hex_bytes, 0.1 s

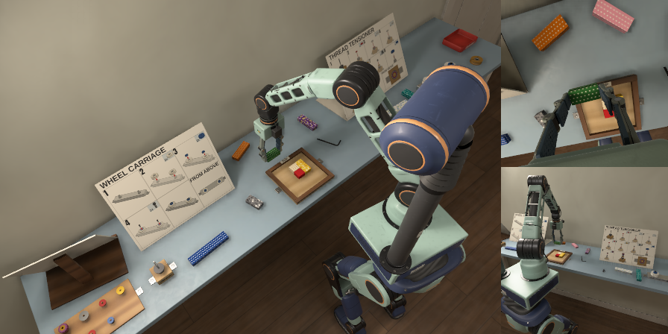R -32 1115 915, -1 100 1, 79 0 61, 62. Base. Camera 1217, -8 79 60, 99 10 0

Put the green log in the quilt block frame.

6D688F7FB7F580480F972800800800
